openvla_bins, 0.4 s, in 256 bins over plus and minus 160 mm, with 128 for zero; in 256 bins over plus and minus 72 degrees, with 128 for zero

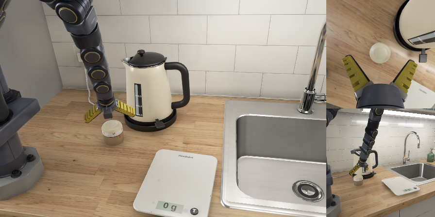R -154 26 844, -4 54 84, 98 -13 12, 88. Camera 537, -5 -86 -51

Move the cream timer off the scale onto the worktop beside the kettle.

130 105 88 128 128 128 255
